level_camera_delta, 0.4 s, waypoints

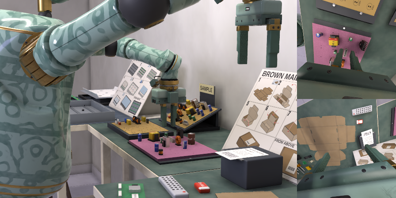R 228 51 938, 0 100 0, -28 0 96, 110. L 69 299 1498, 0 100 1, 92 0 38, 22. Base. Camera 374, 0 14 99, 100 0 0

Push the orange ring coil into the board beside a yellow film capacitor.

R500500500 L529512432500500500500 B500500500
